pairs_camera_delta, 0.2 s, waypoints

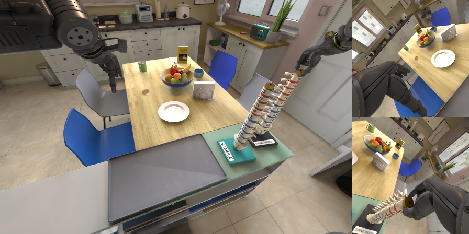R 487 -179 543, -1 72 70, 5 -69 72, 12, tips 10 22 104, 14 56 105, 6 38 58, -9 35 52, -18 34 48. L -189 -114 444, 0 72 69, 14 69 -71, 81, tips 13 10 103, 18 -89 104, 3 -90 105, -11 -90 102, -24 -88 86. Base. Head -8 44. Camera 662, 0 -72 -70

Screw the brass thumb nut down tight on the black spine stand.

R: position x=+0 y=+0 z=-1 rotation rx=+0.0 ry=+0.0 rz=+0.0 grip=-1 thumb thumb_x=+2 thumb_y=-1 thumb_z=+0 index index_x=-2 index_y=+2 index_z=+0 middle middle_x=+0 middle_y=+0 middle_z=+0 ring ring_x=+0 ring_y=+0 ring_z=-1 little little_x=+0 little_y=+0 little_z=+0 | L: position x=+0 y=+0 z=+0 rotation rx=+0.0 ry=+0.1 rz=-0.1 | base forward=+0 left=+0 turn_left=+0.0 | head pan=-0.1 tilt=+0.0
